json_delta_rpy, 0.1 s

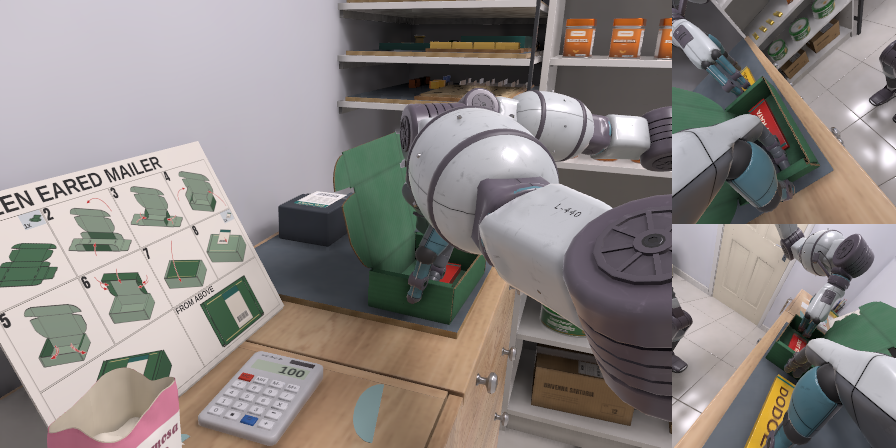R 631 -181 57, 0 1 -100, -2 100 1, 118, tips 21 -11 153, 30 127 154, 6 128 155. L 628 117 51, 14 38 -91, -6 92 38, 10, tips 21 -39 153, 30 -68 150, 7 -71 151. Base. Camera 404 890 422, 41 -86 -31, -90 -43 1

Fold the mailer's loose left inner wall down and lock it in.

{"right": {"grip": 1.00}, "left": {"position": {"x": 1.0, "y": 0.1, "z": 1.4}, "rotation": {"roll": -2.3, "pitch": 0.1, "yaw": -0.8}, "grip": 0.10}}
